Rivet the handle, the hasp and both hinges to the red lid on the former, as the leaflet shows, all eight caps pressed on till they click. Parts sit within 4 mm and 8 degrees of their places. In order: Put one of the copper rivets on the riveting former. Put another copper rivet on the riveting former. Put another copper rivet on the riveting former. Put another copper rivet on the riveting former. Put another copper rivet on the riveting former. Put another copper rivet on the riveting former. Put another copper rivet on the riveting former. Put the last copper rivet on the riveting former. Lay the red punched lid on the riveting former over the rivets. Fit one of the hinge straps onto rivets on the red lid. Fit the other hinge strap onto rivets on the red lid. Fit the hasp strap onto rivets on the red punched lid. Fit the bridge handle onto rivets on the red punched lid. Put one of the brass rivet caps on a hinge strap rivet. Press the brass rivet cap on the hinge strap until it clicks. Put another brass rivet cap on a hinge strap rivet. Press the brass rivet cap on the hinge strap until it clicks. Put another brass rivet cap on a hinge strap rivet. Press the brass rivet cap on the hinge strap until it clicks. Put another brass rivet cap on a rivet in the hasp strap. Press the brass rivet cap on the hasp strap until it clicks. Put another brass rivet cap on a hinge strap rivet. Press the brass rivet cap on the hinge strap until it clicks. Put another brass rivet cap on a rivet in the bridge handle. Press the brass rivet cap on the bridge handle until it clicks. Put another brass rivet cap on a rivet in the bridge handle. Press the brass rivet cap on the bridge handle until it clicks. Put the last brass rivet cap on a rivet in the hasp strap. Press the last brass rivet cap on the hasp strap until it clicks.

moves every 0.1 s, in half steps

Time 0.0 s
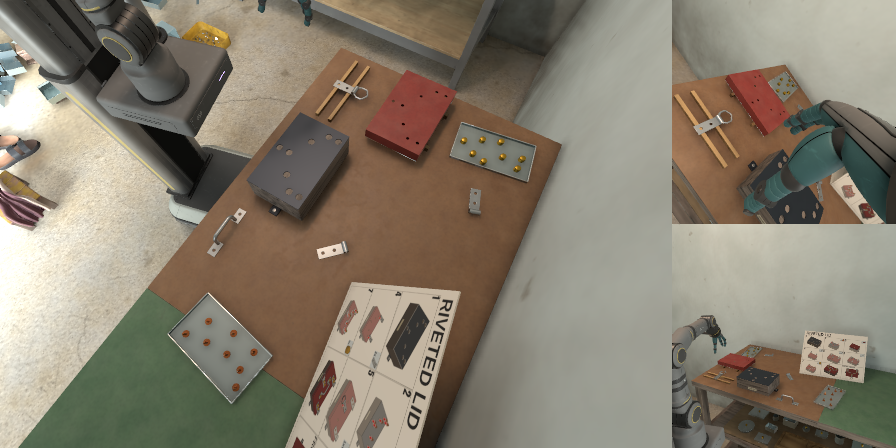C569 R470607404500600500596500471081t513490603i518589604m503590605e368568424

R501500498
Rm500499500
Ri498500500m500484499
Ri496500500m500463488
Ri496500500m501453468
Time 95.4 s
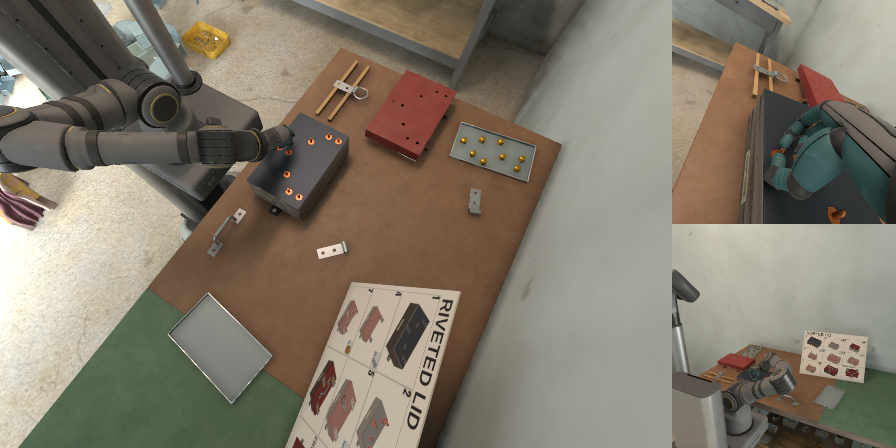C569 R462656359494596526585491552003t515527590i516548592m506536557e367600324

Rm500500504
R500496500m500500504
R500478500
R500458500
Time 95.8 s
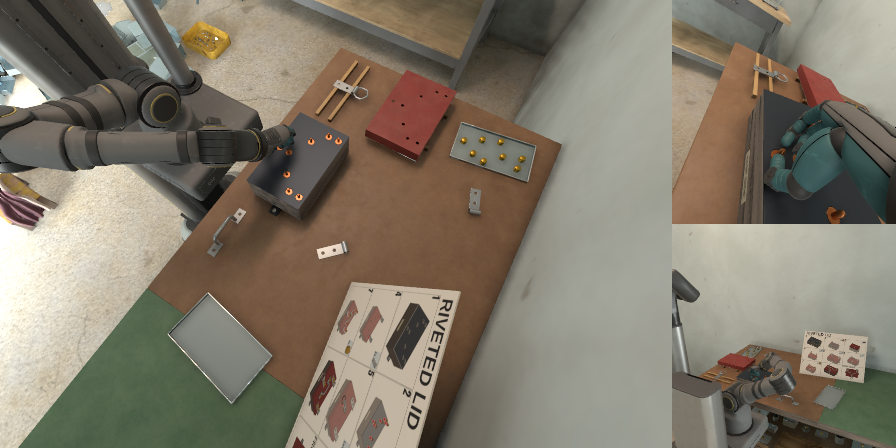C569 R462656359494596526585491552006t514526590i515553592m506536561e367600324

R500444500m499500501
R500440500
R501456498
hold
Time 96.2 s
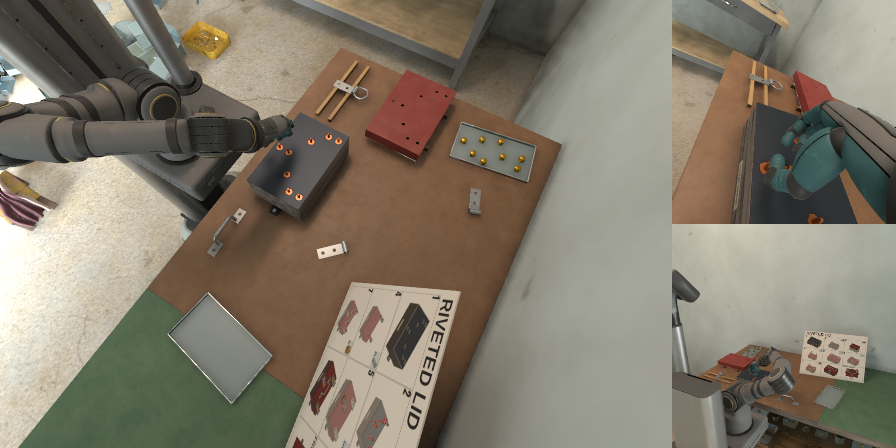C569 R462647359494596526585491552006t514526590i515553592m505536562e366599326

R503488499
hold
hold
hold
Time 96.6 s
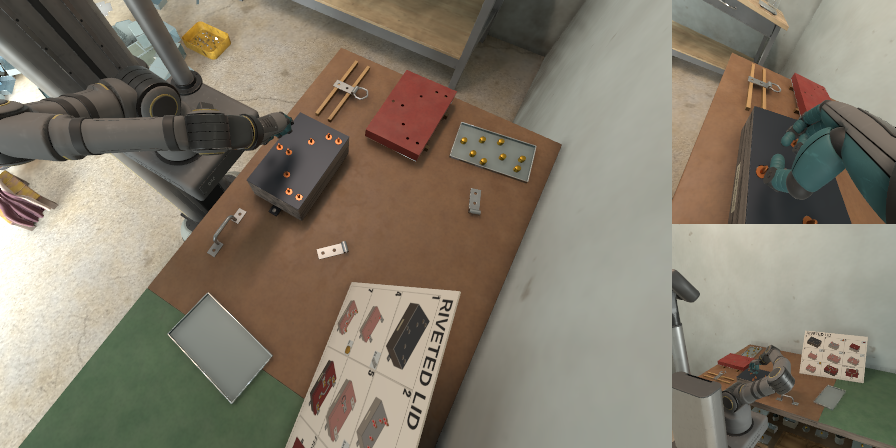C569 R462646359494596526585491552006t514526590i515553592m505536562e366598326

R500500500
hold
B500502500
B500510500
B500522500
B500534500
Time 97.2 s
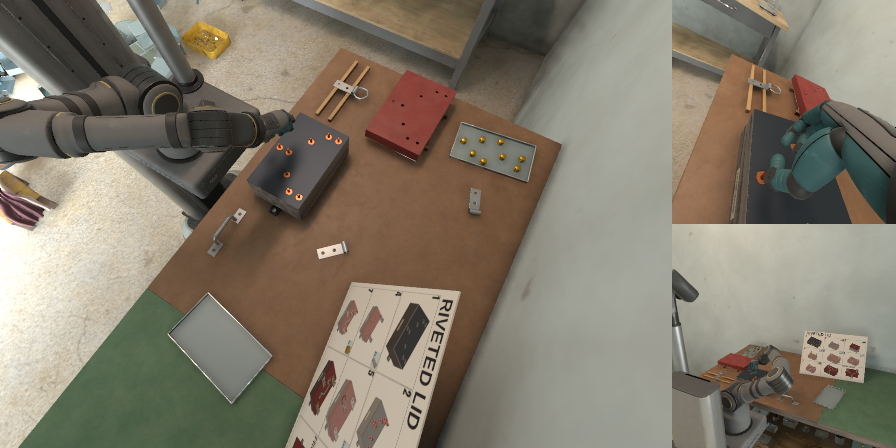C569 R463646360494596527585490552006t514526590i515553592m505536562e368599329

B500545500
B499554500
B499562500
B499568500
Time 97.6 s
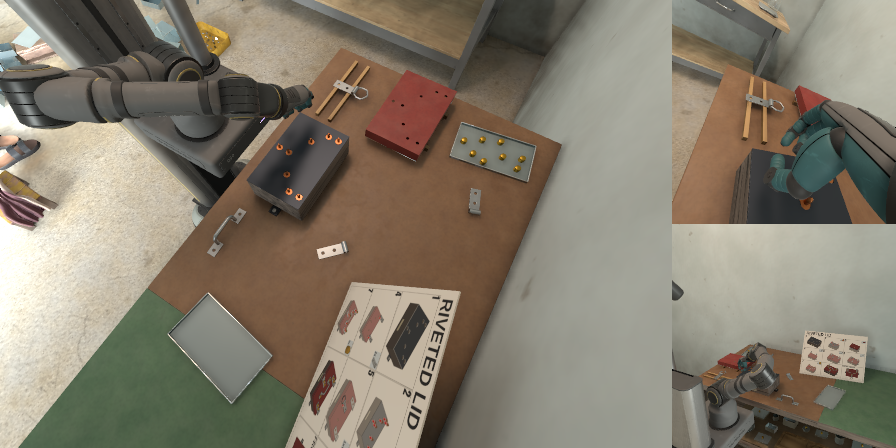C569 R473646376494596526585491552006t514526590i515553592m505536562e379599347

B500571500
B500572500
B500571500
B499569500
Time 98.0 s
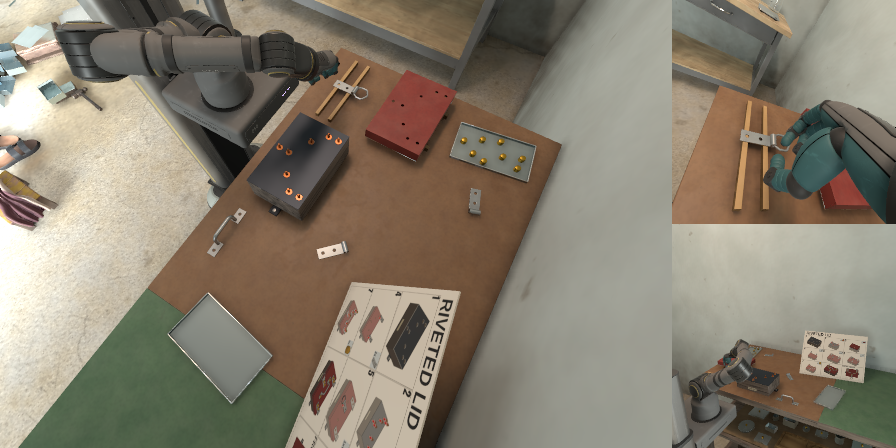C569 R489646404494596526585491552006t514526590i515553592m505536562e393598371

B499563500
B499556500
B500546500
B500536500
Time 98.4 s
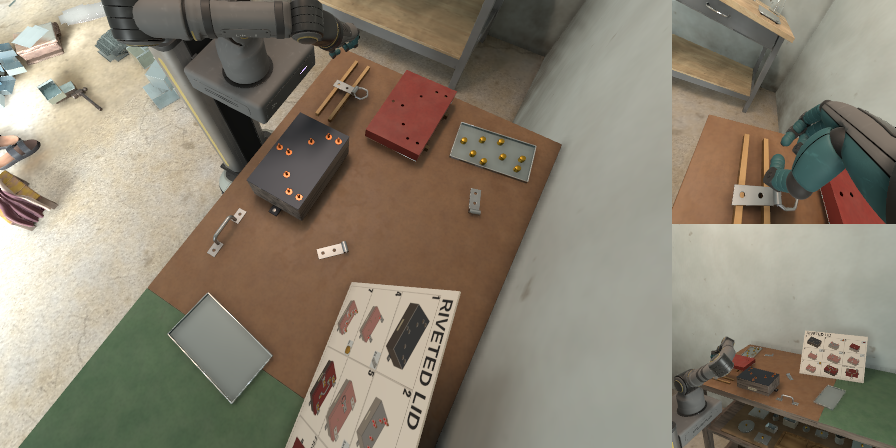C569 R501646424494596526585491552006t515526590i515553592m505536562e405598391

B500524500
B500512500
hold
hold
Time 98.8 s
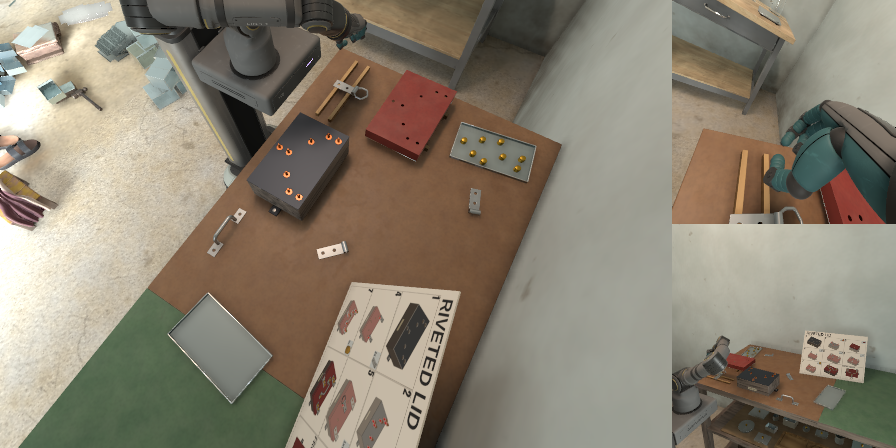C569 R504646429494596526585491552006t515526590i515553592m505536562e408599396

hold
hold
R504480495500502500500
R509466488501506498500t500497500i500503500
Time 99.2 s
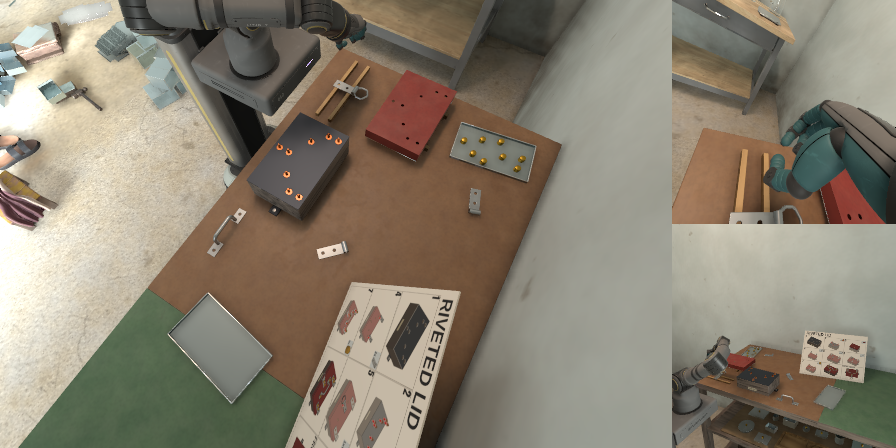C569 R504646429494596526585491552006t515526590i515553592m505536562e408598396

R522472472503524493500
R537496456505544487500
R549520442507562481500t499496500i499504499
R557538432509570478500t500497500i500502499
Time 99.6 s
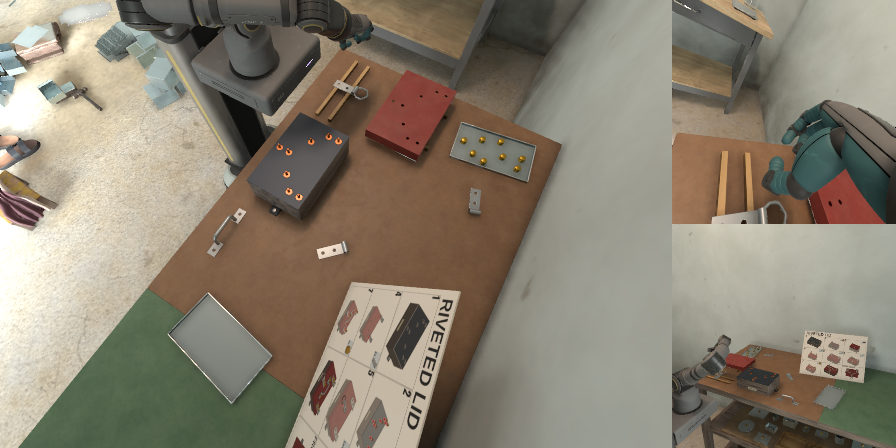C569 R509643424503596528592486537011t514523590i515556592m505536562e406597398

R561546427510574476500t499495501i499505500
R563550426508576475500t500497500i500503500
R563550426508576475500t499494500i499506500
R563550426508576475500t500498500i500502500
